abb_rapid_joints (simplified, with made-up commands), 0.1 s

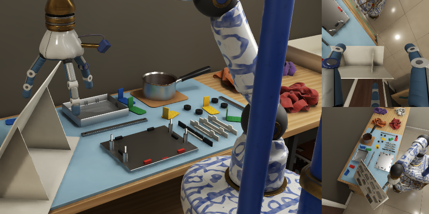R joints -61 20 5 71 -2 89 -47, 263 430 310, 1 0 -100, -39 92 0, 142, tips 0 -82 147, 71 41 147, -71 41 147. Torso joints 445. Base. Camera -595 789 701, 74 -53 -41, -57 -82 4
MoveAbsJ [-61.4,20.2,5.0,70.5,-2.0,89.1,-47.0], v10, fine, tool0;
g_MoveTo 142.1;
Set_thumb [0.0,-81.9,146.6];
Set_index [70.8,40.8,146.7];
Set_middle [-70.8,40.8,146.7];
Set_torso [445.3];
Set_base [0.0,0.0,0.0];

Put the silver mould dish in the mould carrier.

MoveAbsJ [-61.3,21.3,5.0,69.0,-2.1,89.4,-47.1], v60, fine, tool0;
Set_thumb [0.0,-81.8,146.7];
Set_index [70.7,40.8,146.8];
Set_middle [-70.7,40.8,146.8];
Set_base [0.0,-0.1,0.0];
